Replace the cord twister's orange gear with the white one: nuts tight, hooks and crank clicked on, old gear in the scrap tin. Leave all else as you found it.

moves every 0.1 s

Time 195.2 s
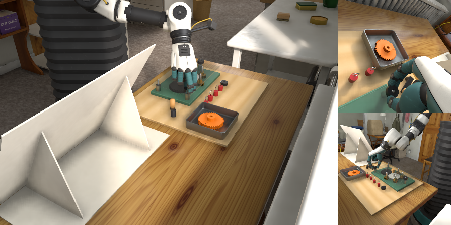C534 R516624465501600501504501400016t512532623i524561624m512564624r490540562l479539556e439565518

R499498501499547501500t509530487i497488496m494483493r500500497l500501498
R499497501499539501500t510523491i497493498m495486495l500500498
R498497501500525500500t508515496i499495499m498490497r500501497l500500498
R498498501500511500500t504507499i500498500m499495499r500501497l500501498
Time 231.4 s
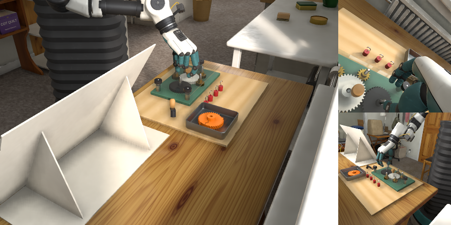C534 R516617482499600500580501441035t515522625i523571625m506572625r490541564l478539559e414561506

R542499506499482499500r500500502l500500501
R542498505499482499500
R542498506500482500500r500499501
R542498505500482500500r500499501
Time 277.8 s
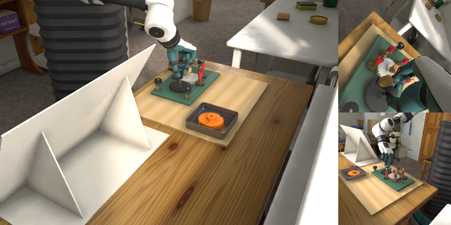C534 R510620483510599494557499582008t515534623i523556625m507558625r490543556l478541551e423545489

hold
R500501501t500513496i500496499m499492496
hold
Rm499491496
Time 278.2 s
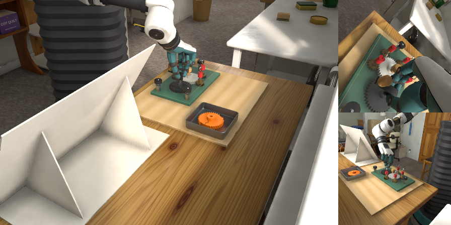C534 R510621483509599494557499582009t514534624i524556625m507559625r490543556l478541551e424546490

Rt501513496
R500499501
R500502501
R500504501
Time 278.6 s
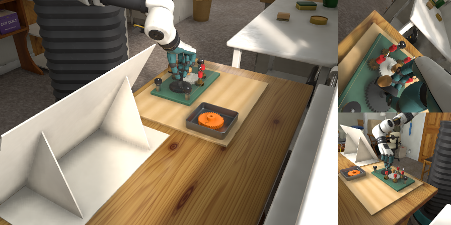C534 R510621483510599494557499582008t515534624i524556625m507558625r490543556l478541551e424546490

R500504501
R500503501
R500504501t501516495i498495499m499491496
R500504501i498495498
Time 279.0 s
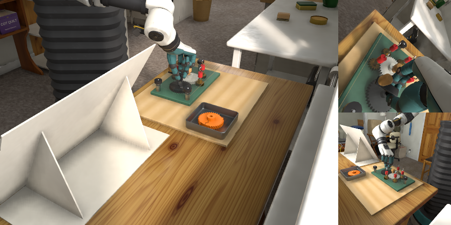C534 R510622483510599494557499582008t515535623i524556625m506558625r490543556l478541551e425547491

hold
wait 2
R500500501
R500496501
R500496501
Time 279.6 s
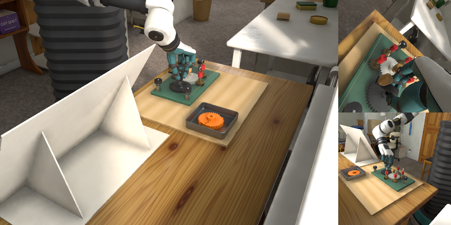C534 R510622483510599494557499582008t515535624i523557625m506558625r490543556l478541551e424547491

R501495501
R500496501
Rt500510497i500497500m499493497
Rt500511496i500496499m499491496
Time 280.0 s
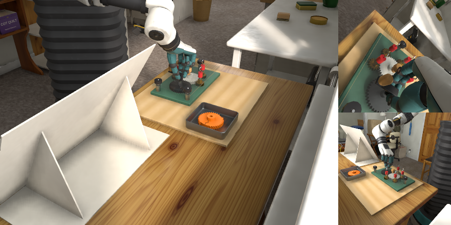C534 R510621483509599494557499582008t515535624i524557626m506559625r490543556l478541551e424546490

Rt501513495i499495498
Rt501515494i499494497m500490495
Rt500508498i499497499m500495498
Rt500500501i500500501m499500500
Rt500498500i500503500m500502500
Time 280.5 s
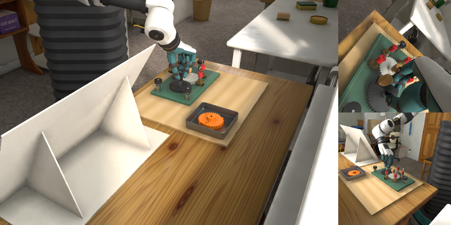C534 R510621483509599494557499582010t515533624i524558626m505559626r490543556l478541551e424546490

Rt500496500i500504500m500504500
Rt500490500i501513500m500510500r500499502l500499501
R500498501t500488500i500513500m500513499r500498504l501497503
R500491501500501501500t500493500i500509500m500508500r500499503l501498505
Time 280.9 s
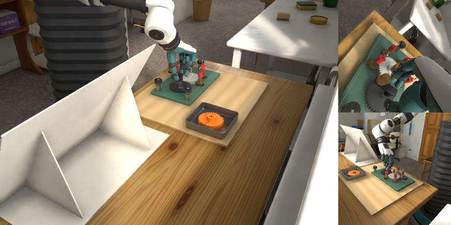C534 R510621483509599494557499582033t515523624i524570625m506571625r490541559l478539553e424546490

R500478501501501502500i499503500r500499506
R500466500502501503500m501499500
R501459499502502504500r500499505l500500502
R505456497503502504500i500499500r500500502
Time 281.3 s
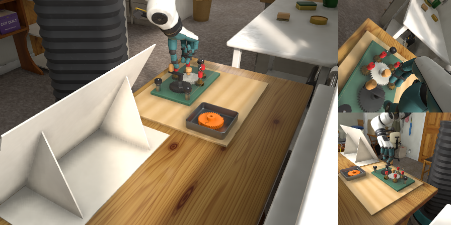C534 R511608483505600496559500580035t515522624i524572626m507571625r490540565l478539557e423538485

R508456494503502504500r500500502l500500502
R510461492503502503500
R509469493502502503500l501500502
R506480496
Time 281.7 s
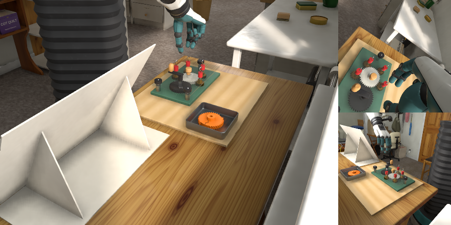C534 R514594480501600500561500579034t515522624i524571626m507571625r490540566l479539559e426530480

R502490499
hold
R499498501
R500498501
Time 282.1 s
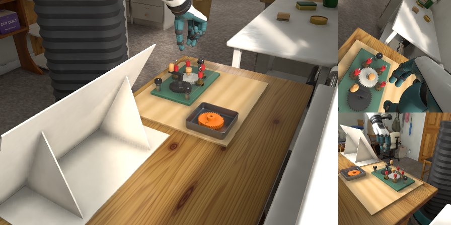C534 R514593479500600500561500579034t515522624i524571626m507571625r490540566l479539559e427529480

hold
hold
hold
hold
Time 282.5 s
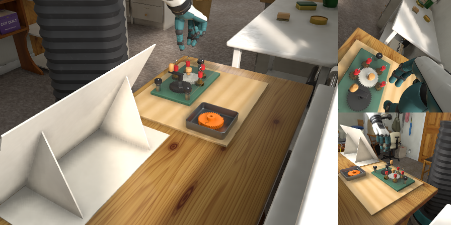C534 R515593479500600500561500579034t515522624i524571626m507571625r490540566l479539559e427529480

done
